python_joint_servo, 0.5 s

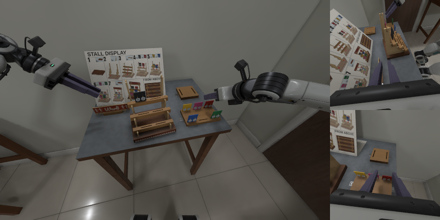R joints 95 61 -98 115 -127 52 56, 596 -229 916, 72 17 -67, 22 -97 -1, 53. L joints 70 57 -45 72 -68 93 -61, 544 301 972, 15 -69 -70, -98 -22 0, 20. Torso joints 274. Base. Head 1 44. Camera 152 0 1247, 72 1 -69, 1 -100 0
right.servo_j([1.664, 1.065, -1.713, 2.011, -2.217, 0.913, 0.974])
right.gripper.move(0.053)
left.servo_j([1.214, 0.999, -0.791, 1.259, -1.183, 1.615, -1.067])
left.gripper.move(0.020)
torso.move(0.274)
base.move(0.000, 0.000, 0.000)
head.move(0.010, 0.767)

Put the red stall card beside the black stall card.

right.servo_j([1.651, 1.069, -1.766, 1.959, -2.245, 0.838, 0.965])
left.servo_j([1.219, 0.998, -0.791, 1.258, -1.184, 1.618, -1.064])
torso.move(0.272)
